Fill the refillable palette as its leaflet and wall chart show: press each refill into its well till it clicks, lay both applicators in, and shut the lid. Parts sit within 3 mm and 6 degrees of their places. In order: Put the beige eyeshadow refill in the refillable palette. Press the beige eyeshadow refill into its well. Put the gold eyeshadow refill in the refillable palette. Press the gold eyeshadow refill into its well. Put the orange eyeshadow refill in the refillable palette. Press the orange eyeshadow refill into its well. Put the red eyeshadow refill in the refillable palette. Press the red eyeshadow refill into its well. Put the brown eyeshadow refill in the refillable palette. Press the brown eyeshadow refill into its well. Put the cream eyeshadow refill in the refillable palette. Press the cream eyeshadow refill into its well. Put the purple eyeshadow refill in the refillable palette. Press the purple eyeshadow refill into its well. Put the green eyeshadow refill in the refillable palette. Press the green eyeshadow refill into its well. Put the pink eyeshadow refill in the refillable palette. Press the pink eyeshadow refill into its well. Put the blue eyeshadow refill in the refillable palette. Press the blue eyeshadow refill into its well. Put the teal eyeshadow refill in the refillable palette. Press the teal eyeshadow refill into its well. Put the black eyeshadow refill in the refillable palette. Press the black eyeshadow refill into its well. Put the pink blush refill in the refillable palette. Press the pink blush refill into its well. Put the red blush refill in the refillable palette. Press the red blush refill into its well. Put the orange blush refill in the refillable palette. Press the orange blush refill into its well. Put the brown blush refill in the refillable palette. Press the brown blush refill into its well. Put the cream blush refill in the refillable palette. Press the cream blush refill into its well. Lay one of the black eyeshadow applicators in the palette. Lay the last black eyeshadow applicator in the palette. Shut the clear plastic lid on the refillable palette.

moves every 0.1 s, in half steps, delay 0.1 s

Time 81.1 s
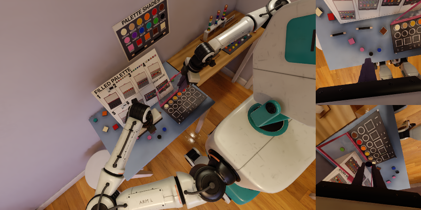C564 R507681357463593497509500400025e600604390 L470680297500600500579500561000e445623227

R464596454499484503500
R470588463499486503500
R478570474501490502500
R488550486500494500500
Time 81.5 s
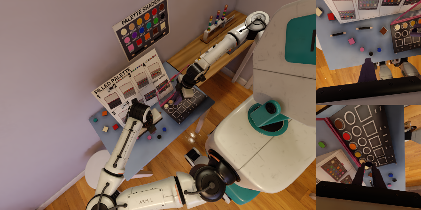C564 R499701347464593492521500402025e587615388 L470680297500600500579500561000e445623227

R494526495
hold
hold
hold
R500506500
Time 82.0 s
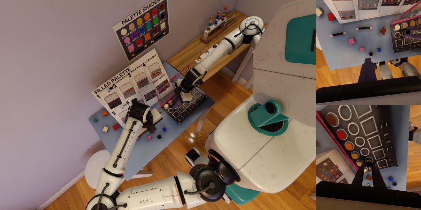C564 R498706346464593492522500402025e584619388 L470680297500600500579500561000e445623227

R500512500500498500500
R500514500
R500510500
hold
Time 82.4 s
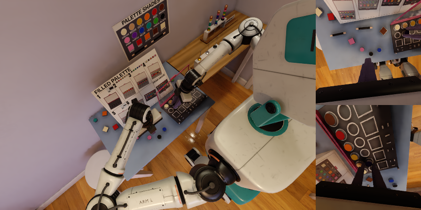C564 R498708346464593491523500403025e584620388 L470680297500600500579500561000e445623227

R500502500500500500514
R500502500500500500505
hold
hold
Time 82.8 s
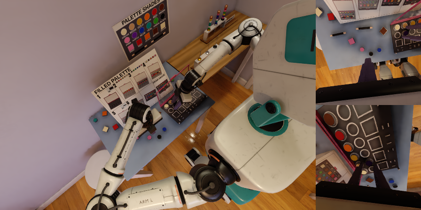C564 R498709346464593491523500403039e584621388 L470680297500600500579500561000e445623227

hold
hold
R500498500
R500494500
R501490497
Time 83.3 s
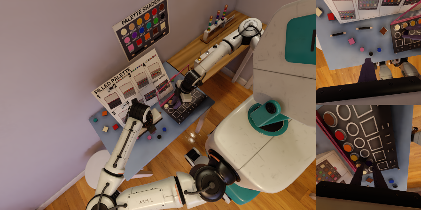C564 R498709346464593491523500403030e584621388 L470680297500600500579500561000e445623227

R503492486
R504496473
R503502476
R502508484
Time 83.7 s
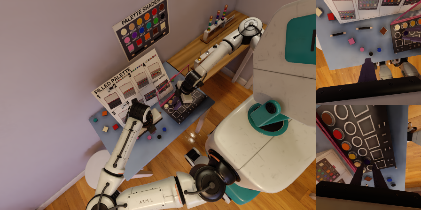C564 R499707343464593491523500403030e583620387 L470680297500600500579500561000e445623227

R502512492
R501512497
R500508500
hold
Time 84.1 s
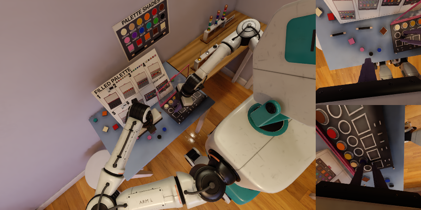C564 R499709341464593491523500403030e582620387 L470680297500600500579500561000e445623227

hold
R500490500e498488497
R501474502500500500514
R506448508502498499500
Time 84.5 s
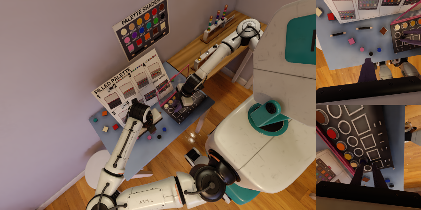C564 R499708341464593491523500403030e581620387 L470680297500600500579500561000e445623227

R512428518501494497500
R520410530501490494500
R526402538501488494500
R528398541502486492500
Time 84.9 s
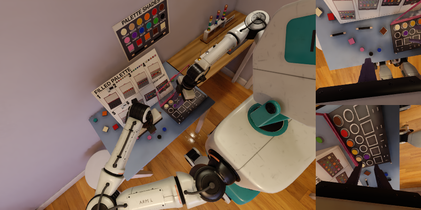C564 R502693345466593491527501404044e587612388 L470680297500600500579500561000e445623227

R529400546502484492500
R528402549502484492500
R524406554503484491500e525466495
R511422563503484491500
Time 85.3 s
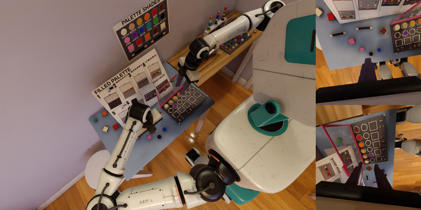C564 R508671355471595489537500407044e597605389 L470680297500600500579500561000e445623227

R497444574504484492500
R483474592506484491500
R471500602507484488500
R466526599508484487500
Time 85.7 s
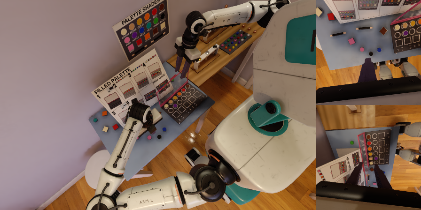C564 R508658371479597488549500413044e596602388 L470680297500600500579500561000e445623227

R464548590509486489500
R471574571510486490500
R482596551509488492500
R487610538509490492500
